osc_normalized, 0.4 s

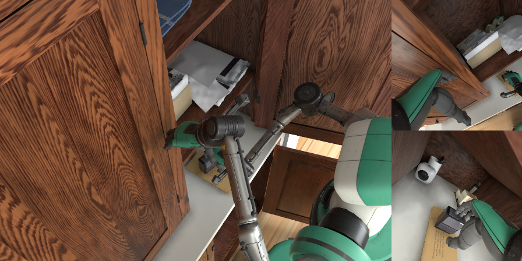R 523 -45 104, 26 -8 -96, 91 -31 27, 62, tips 15 8 124, 21 85 126, 4 86 125, -13 86 121, -27 88 109. L 421 186 589, 0 0 -100, -100 0 0, 96, tips 15 12 123, 21 -106 124, 4 -106 125, -13 -107 122, -28 -104 102. Camera 73 597 1423, 37 -45 -81, -82 -57 -6

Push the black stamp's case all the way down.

[-0.008, 0.002, -0.114, 0.000, 0.000, 0.000, -0.30, 0.000, 0.000, 0.000, 0.000, 0.000, 0.000, 0.000, 0.000, 0.000, 0.000, 0.000, 0.000, 0.000, 0.000, 0.000, 0.000, 0.001, 0.000, 0.000, 0.000, 0.000, -1.00, 0.000, 0.000, 0.000, 0.000, 0.000, 0.000, 0.000, 0.000, 0.000, 0.000, 0.000, 0.000, 0.000, 0.000, 0.000]
